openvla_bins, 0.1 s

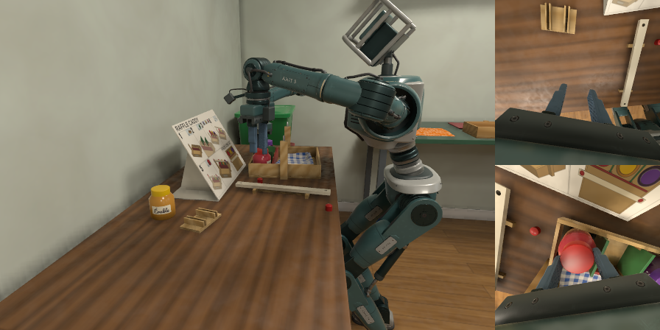R 60 -65 1358, 3 96 28, -35 -25 90, 57. L 30 -53 904, 2 95 30, 54 -26 80, 40. Base. Camera 1248, -3 -95 -30

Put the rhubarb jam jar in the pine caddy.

128 129 128 128 128 128 108 128 128 128 128 128 128 93 128 128 128
